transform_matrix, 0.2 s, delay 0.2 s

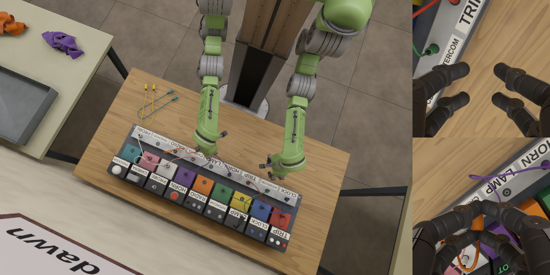R 510 -40 203, -2 1 -100, 59 81 0, 0, tips 18 -4 146, 18 5 146, -18 4 146, -18 -13 147. L 463 264 167, 1 0 -100, -88 -47 0, 24, tips 18 20 147, 18 -20 146, -18 -20 146, -18 20 147. Base. Camera 703 43 1237, -23 -10 -97, -41 91 0
right matrix: -0.809 0.588 -0.021 0.510 0.588 0.809 0.010 -0.040 0.023 -0.004 -1.000 0.203; gripper: 0.000; thumb: 0.018 -0.004 0.146; index: 0.018 0.005 0.146; middle: -0.018 0.004 0.146; ring: -0.018 -0.013 0.147
left matrix: 0.472 -0.882 0.006 0.463 -0.882 -0.472 0.000 0.264 0.003 -0.005 -1.000 0.167; gripper: 0.024; thumb: 0.018 0.020 0.147; index: 0.018 -0.020 0.146; middle: -0.018 -0.020 0.146; ring: -0.018 0.020 0.147
base: 0.000 0.000 0.000

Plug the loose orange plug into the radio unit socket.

right matrix: -0.849 0.474 0.235 0.584 0.457 0.881 -0.124 -0.003 -0.265 0.002 -0.964 0.191; thumb: 0.018 0.022 0.130; index: 0.018 -0.031 0.120; middle: -0.018 -0.032 0.119; ring: -0.018 0.027 0.121
left matrix: 0.472 -0.882 0.004 0.463 -0.882 -0.472 0.000 0.264 0.002 -0.004 -1.000 0.166; index: 0.018 -0.021 0.146; middle: -0.018 -0.020 0.147
